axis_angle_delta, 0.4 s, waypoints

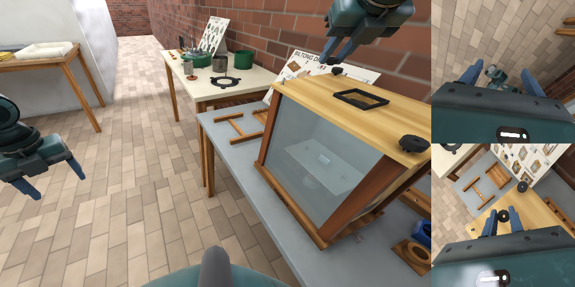R 541 -266 362, 56 -6 -82, -10 -99 0, 24. L 376 390 110, 0 0 -100, 64 -76 0, 82. Base. Head 0 40. Camera 114 0 462, 77 0 -64, 0 -100 0

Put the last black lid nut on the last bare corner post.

right position: -1.1 9.2 -0.1; rotation: -0.01 0.00 1.00 5.4; gripper: 1.6
left position: 0.0 0.0 -0.1
base: 0.0 0.0 0.0
head: 0.1 0.0
